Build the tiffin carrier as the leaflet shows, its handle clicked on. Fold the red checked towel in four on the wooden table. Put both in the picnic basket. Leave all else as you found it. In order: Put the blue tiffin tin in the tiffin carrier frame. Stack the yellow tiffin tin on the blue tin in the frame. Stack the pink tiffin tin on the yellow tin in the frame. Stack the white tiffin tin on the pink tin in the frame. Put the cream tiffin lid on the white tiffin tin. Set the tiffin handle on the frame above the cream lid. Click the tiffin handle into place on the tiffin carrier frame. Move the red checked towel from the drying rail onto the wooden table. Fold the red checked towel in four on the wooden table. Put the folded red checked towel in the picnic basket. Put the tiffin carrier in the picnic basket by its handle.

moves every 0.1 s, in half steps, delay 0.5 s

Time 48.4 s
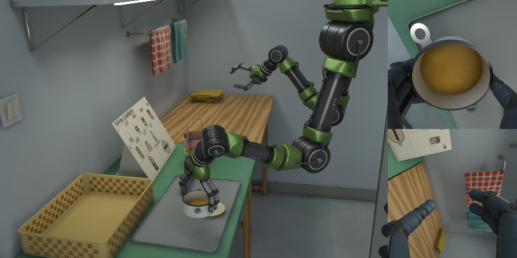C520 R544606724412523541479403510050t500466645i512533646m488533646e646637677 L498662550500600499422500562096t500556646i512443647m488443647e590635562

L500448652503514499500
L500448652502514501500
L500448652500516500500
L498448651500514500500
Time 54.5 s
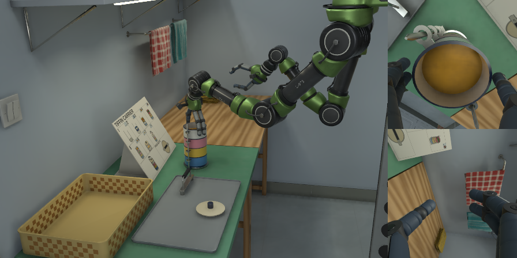C520 R544606724412523541479403510050t500466645i512533646m488533646e646637677 L495648684500600501456500590122t500570646i512431647m488431647e566612612

L524504330499504497500t500488500i500511500m500511500
L524518333498504499500t500487500i500512500m500512500
L525540338498504499500t500487500i500512500m500512500
L524560344498504499500t500488500i500512500m500512500
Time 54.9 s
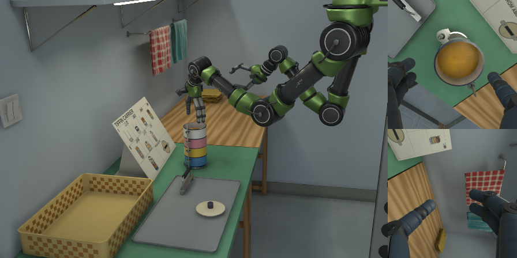C520 R544606724412523541479403510050t500466645i512533646m488533646e646637677 L496633674500600501457499590101t500559646i512441647m488441647e566615607

L522578350498504499500t500488500i500512500m500512500
L521588356498504499500t500495500i500510500m500511500
L521592359498504499500t500495500i500505500m500505500
L520594361t500499500i500501500m500501500
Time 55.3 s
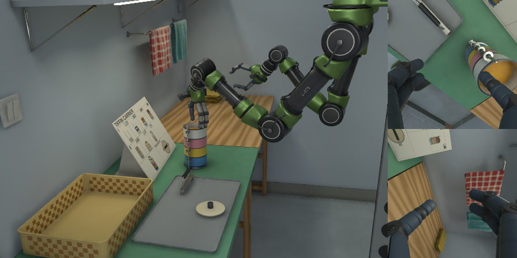C520 R544606724412523541479403510050t500466645i512533646m488533646e646637677 L500634646500600501459499591074t500545645i512454647m488454647e573625592

L523594360500504500500t500492499i500505499m500504499
L522594362t500499500i500502500m500502500
L521590366499504502500t500493499i500506499m500506499
L519584374t500503500i500500501m500500501
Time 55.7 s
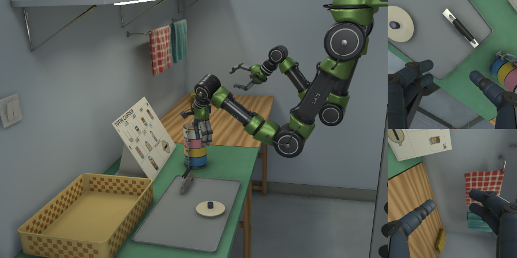C520 R544606724412523541479403510050t500466645i512533646m488533646e646637677 L503647621500600501461499592050t500534645i512467647m488467647e584633579

L517566399i500499500m500499500
L513548428498502499500t500504501
L506524461i500499500m500499500
L504510483
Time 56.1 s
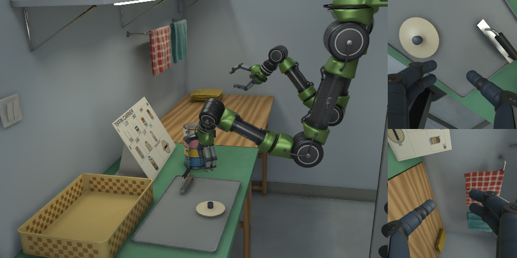C520 R544606724412523541479403510050t500466645i512533646m488533646e646637677 L506664597501600501463499593042t500529645i512470646m488470646e595636571

hold
hold
hold
hold
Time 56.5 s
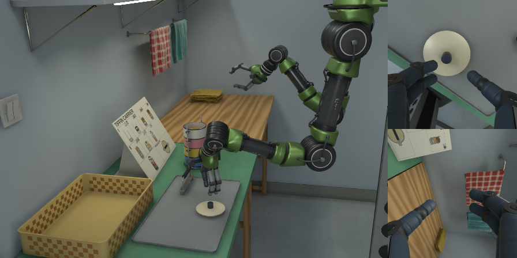C520 R544606724412523541479403510050t500466645i512533646m488533646e646637677 L508675580500600501464499593045t500532645i512470646m488470646e599637568

hold
L502500501
hold
hold
L502514501t500495500i500505500m500505500
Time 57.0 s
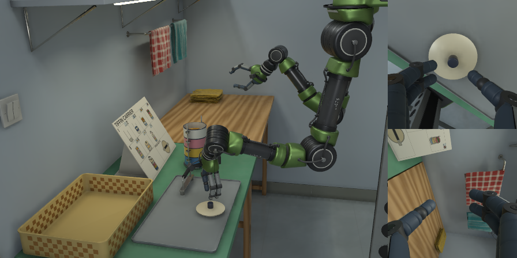C520 R544606724412523541479403510050t500466645i512533646m488533646e646637677 L508676579501600500464500593045t500532646i512469647m488469647e599637568

L501530503499500502500
L502546504t500495500i500505500m500505500
L502550501t500497499i500502500m500502500
L502548501t500492498i500506499m500506499
L500540500t500496499i500502500m500502500
L502526501t500501500i500501500m500501500
L503512499i500498500m500498500
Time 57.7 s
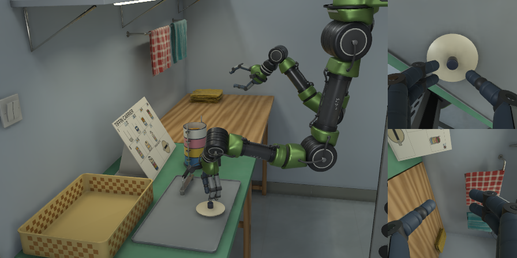C520 R544606724412523541479403510050t500466645i512533646m488533646e646637677 L508680579500600500464500593036t500527646i512474646m488474647e600637568

Lt500503501
Lt500497500i500504500m500504500
Lt500496500i500504500m500504500
L502500501t500496500
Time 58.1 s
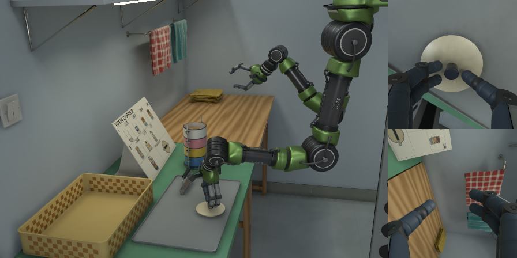C520 R544606724412523541479403510050t500466645i512533646m488533646e646637677 L508687580500600500464500593028t500522644i512477646m488477646e601637568

Lt500496500i500504500m500504500
Lt500496500i500504500m500504500
Lt500496500i500504500m500504500
Lt500496500i500504500m500504500
Lt500496500i500504500m500504500
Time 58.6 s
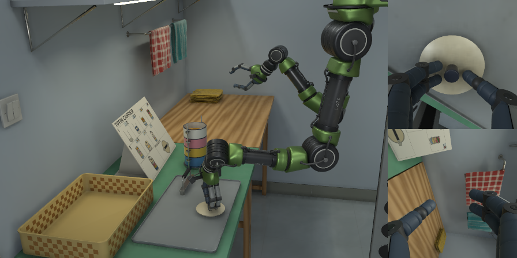C520 R544606724412523541479403510050t500466645i512533646m488533646e646637677 L508688580500600500464500593026t500522645i512479646m488479646e601637568

L501498498t500496500i500504500m500504500
Lt500501500i500499500m500504500
Lt500498499i500502499m500501499
Lt500491497i500507498m500505498
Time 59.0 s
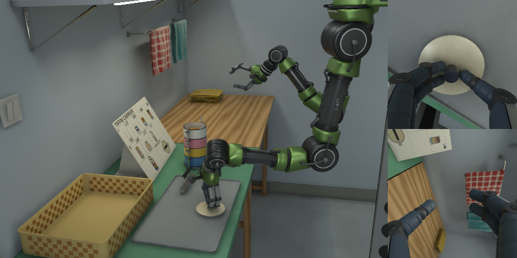C520 R544606724412523541479403510050t500466645i512533646m488533646e646637677 L508688580500600500464500593019t500518645i512483646m488482646e601637568

Lt500485494i500511496m500508496
Lt500489496i500509497m500507498
Li500509497m500508497
Lt500490496
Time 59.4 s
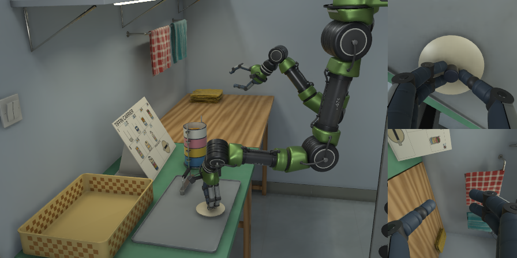C520 R544606724412523541479403510050t500466645i512533646m488533646e646637677 L508688580500600500464500593015t500517645i512484647m488486647e601637568

Li500510497
hold
Lt500489496m500508497
Li500511496m500509497
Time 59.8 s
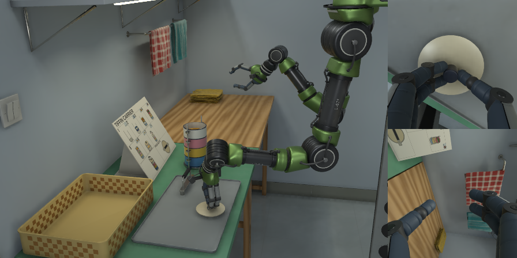C520 R544606724412523541479403510050t500466645i512533646m488533646e646637677 L508688580500600500464500593012t500515645i512485646m488486646e601637568

L503496499t500488495
L503480499
L503456499
L502420504i500512496
L501390510m500510496
L499374535t500486494i500513495m500511496
L495374563
L490390601
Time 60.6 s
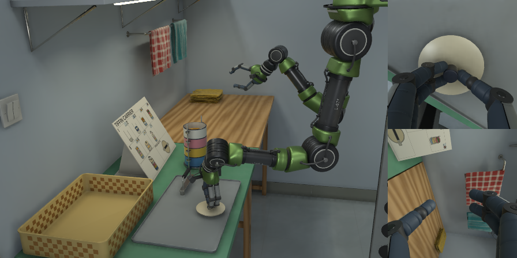C520 R544606724412523541479403510050t500466645i512533646m488533646e646637677 L508685579500600500464500593012t500514645i512485646m488487646e601637568

L487404625
L484414640
L484418644
L484420647
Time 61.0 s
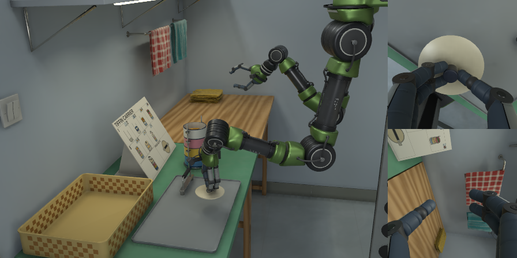C520 R544606724412523541479403510050t500466645i512533646m488533646e646637677 L508669583500600500464500593011t500514645i512485647m488487646e599637568

L484420647
L484422647
L484424647
L484436651
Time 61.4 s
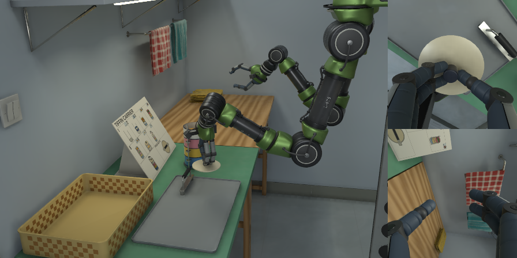C520 R544606724412523541479403510050t500466645i512533646m488533646e646637677 L505651606500600499464501593011t500514645i512485646m488487646e587634575

L483450656
L481470659
L482484662
L482494657
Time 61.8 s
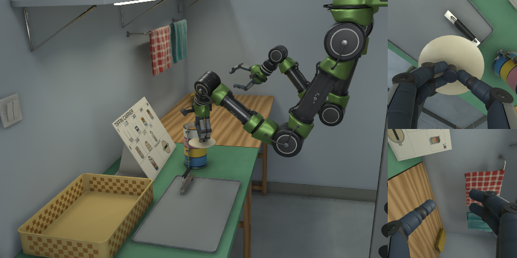C520 R544606724412523541479403510050t500466645i512533646m488533646e646637677 L502638632500600499464501593011t500514645i512485646m488487646e576628586

L483498648
L487498617
L491498584503500502500
L495498544
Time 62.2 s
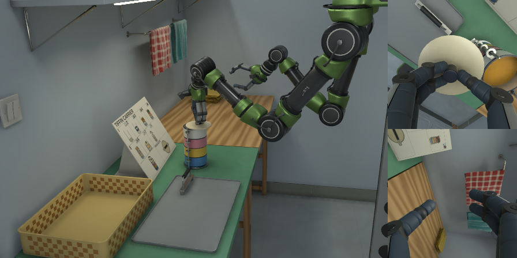C520 R544606724412523541479403510050t500466645i512533646m488533646e646637677 L499631659500600499464501593011t500514645i512485646m488487646e567619601

hold
hold
hold
hold
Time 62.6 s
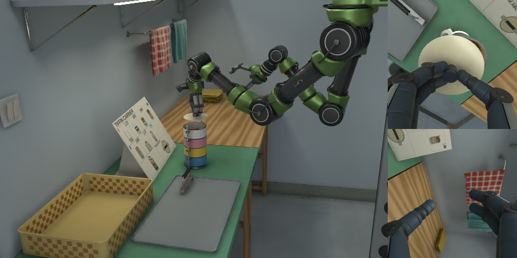C520 R544606724412523541479403510050t500466645i512533646m488533646e646637677 L497631680500600499464501593011t500514645i512485646m488487646e564611612

hold
hold
hold
L500500496
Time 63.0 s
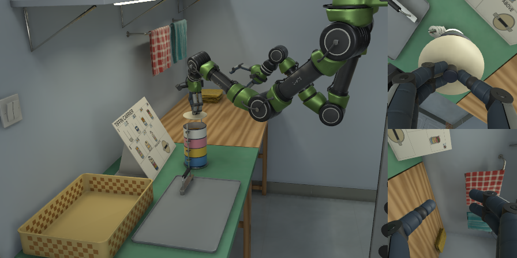C520 R544606724412523541479403510050t500466645i512533646m488533646e646637677 L496631684500600500464500593011t500514645i512485646m488487646e563608614

hold
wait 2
L502512501497500501500
L501528503
L501540503496500500500
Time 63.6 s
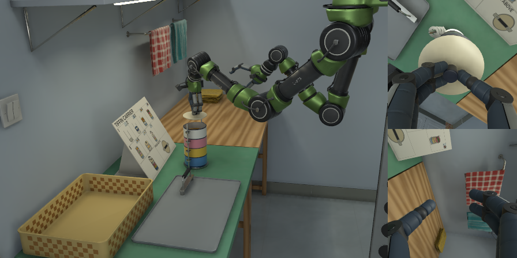C520 R544606724412523541479403510050t500466645i512533646m488533646e646637677 L496631683500600500464500593011t500514645i512485646m488487646e563609614

L499542502
L500534500
L501530498t500490496i500510496m500508497
L501524498500500500500t500497499i500504499m500503499
L501522498t500501500i500499500m500499500
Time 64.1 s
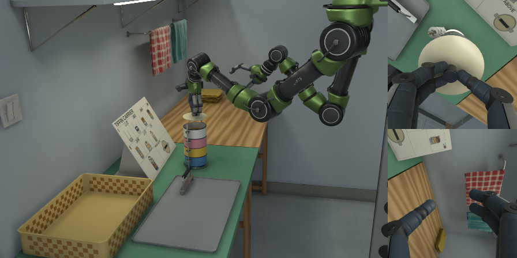C520 R544606724412523541479403510050t500466645i512533646m488533646e646637677 L496634684500600499464501593011t500514645i512485646m488487646e564609614

L501516498t500502500i500498500m500498500
Lt500503500i500497500m500496500
Lt500504500i500496500m500496500
Lt500513500i500488500m500486500
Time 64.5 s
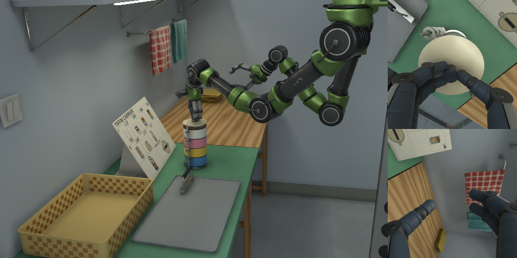C520 R544606724412523541479403510050t500466645i512533646m488533646e646637677 L496640684500600498464502593011t500514645i512485646m488487646e564609614

Lt500517500i500488500m500486500
Lt500517500
L502498497t500511500m500495500
L502484497t500501500
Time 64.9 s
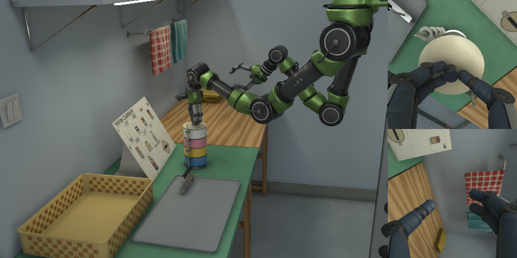C520 R544606724412523541479403510050t500466645i512533646m488533646e646637677 L496643684500600498464502593017t500518645i512482647m488484646e565610614

L502464497t500496501
L496436488499498502500
L488418474496496502500t500497500
L470428440491490503500
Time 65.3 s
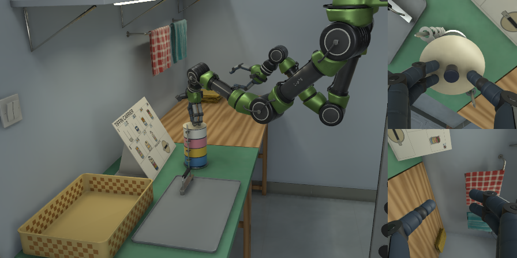C520 R544606724412523541479403510050t500466645i512533646m488533646e646637677 L496643684500600498464502593047t500535645i512471647m488471646e565610614

L450458404488484504500
L436486374485478505500
L431498359485476505500
L434502355485474505500
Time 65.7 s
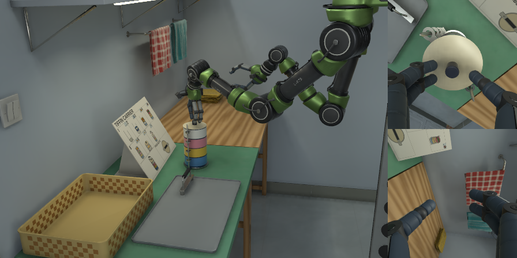C520 R544606724412523541479403510050t500466645i512533646m488533646e646637677 L495637683500600497464502593045t500533646i512470647m488470646e563608614

L439504354485472505500
L442508353486472503500
L446510354489470502500
L450514352492470502500
